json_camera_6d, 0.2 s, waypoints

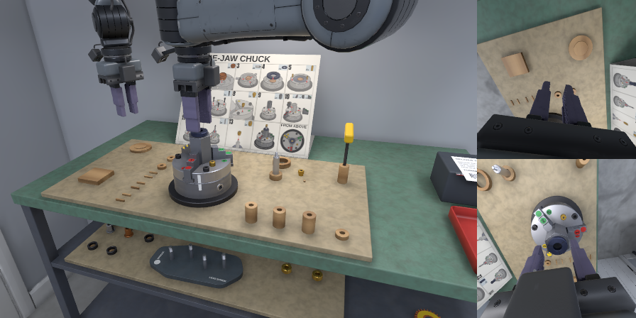R -83 -80 652, 2 90 43, -32 42 -85, 48. L -288 -128 799, 2 90 43, 68 -33 65, 24. Base. Camera 382, -2 -90 -43
{"right": {"position": [-0.083, -0.080, 0.652], "rotation": [0.948, 0.122, -0.296, -0.319, 0.417, -0.851], "gripper": 0.048}, "left": {"position": [-0.288, -0.128, 0.799], "rotation": [-0.729, -0.280, 0.624, 0.684, -0.326, 0.653], "gripper": 0.024}, "base": [0.000, 0.000, 0.000]}

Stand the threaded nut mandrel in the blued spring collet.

{"right": {"position": [-0.056, -0.092, 0.653], "rotation": [0.947, 0.121, -0.297, -0.320, 0.415, -0.852], "gripper": 0.032}, "left": {"position": [-0.288, -0.128, 0.799], "rotation": [-0.729, -0.279, 0.625, 0.684, -0.326, 0.653], "gripper": 0.024}, "base": [0.000, 0.000, 0.000]}
